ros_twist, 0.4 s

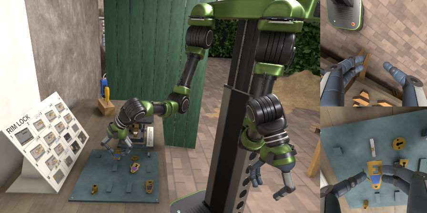R 609 -49 57, 3 -1 -100, -86 50 -3, 29, tips 0 -23 129, 12 23 131, -12 23 131. L 325 469 182, 0 0 -100, -5 100 0, 43, tips 0 31 145, 12 -29 146, -12 -30 146. Base. Camera 859 735 616, -47 -80 -37, -87 48 6

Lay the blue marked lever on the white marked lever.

right_twist: {linear: {x: -0.141, y: -0.170, z: 0.001}, angular: {x: 0.00, y: -0.01, z: 0.05}}
right_gripper: {position: 0.014}
right_thumb: {thumb_x: 0.000, thumb_y: 0.000, thumb_z: 0.000}
right_index: {index_x: 0.000, index_y: 0.000, index_z: 0.000}
right_middle: {middle_x: 0.000, middle_y: 0.000, middle_z: 0.000}
left_twist: {linear: {x: 0.000, y: -0.001, z: 0.000}, angular: {x: 0.00, y: 0.00, z: 0.00}}
left_gripper: {position: 0.043}
left_thumb: {thumb_x: 0.000, thumb_y: 0.000, thumb_z: 0.000}
left_index: {index_x: 0.000, index_y: 0.000, index_z: 0.000}
left_middle: {middle_x: 0.000, middle_y: 0.000, middle_z: 0.000}
cmd_vel: {linear: {x: 0.000, y: 0.000}, angular: {z: 0.000}}
